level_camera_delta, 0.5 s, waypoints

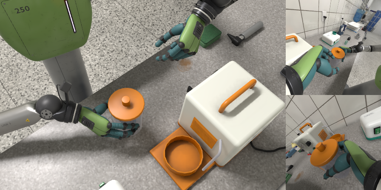R -50 763 376, 77 39 50, 55 -1 -84, 96, tips 15 -15 122, 21 105 124, 4 102 125, -12 103 121, -28 101 104. L 52 619 502, -76 64 -1, -2 0 100, 22, tips 15 -21 125, 16 -73 126, 6 -43 74, -10 -40 66, -21 -39 59. Camera 1764, 1 87 50, 100 -1 0

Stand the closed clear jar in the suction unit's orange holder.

R500500500500500500489t500527506i500490503m500492501r500495501l500498501 L500500500500500500499t500500500i500500500m500500500r500500500l500500500
